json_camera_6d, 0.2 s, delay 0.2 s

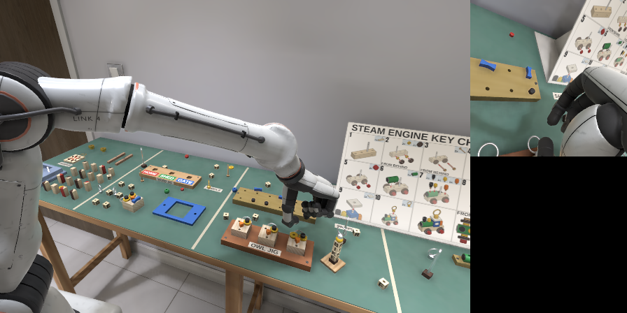R 183 180 681, 1 93 38, 85 -21 48, 10, tips 25 44 155, 25 89 157, 9 61 103, -14 58 90, -30 55 82. Camera 530, 2 -89 -45
{"arm": {"position": [0.183, 0.180, 0.681], "rotation": [-0.527, -0.318, 0.788, 0.850, -0.207, 0.485], "gripper": 0.010, "thumb": [0.025, 0.044, 0.155], "index": [0.025, 0.089, 0.157], "middle": [0.009, 0.061, 0.103], "ring": [-0.014, 0.058, 0.090], "little": [-0.030, 0.055, 0.082]}}

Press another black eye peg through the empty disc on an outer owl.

{"arm": {"position": [0.223, 0.156, 0.738], "rotation": [-0.356, -0.207, 0.911, 0.932, -0.140, 0.333], "gripper": 0.010, "thumb": [0.025, 0.045, 0.155], "index": [0.024, 0.089, 0.157], "middle": [0.009, 0.062, 0.105], "ring": [-0.014, 0.058, 0.093], "little": [-0.030, 0.056, 0.085]}}
